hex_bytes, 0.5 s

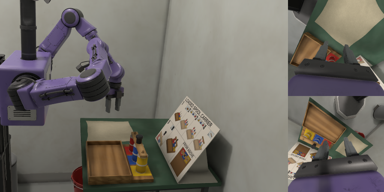R -173 449 1265, 0 100 0, -83 0 55, 50. L -105 594 1472, -1 100 -1, 75 1 66, 50. Base. Camera 1569, 3 32 95, 99 -10 0

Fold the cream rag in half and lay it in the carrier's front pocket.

4E289AC527FF80D51477E9B88B47267FA7FD90B780800800800
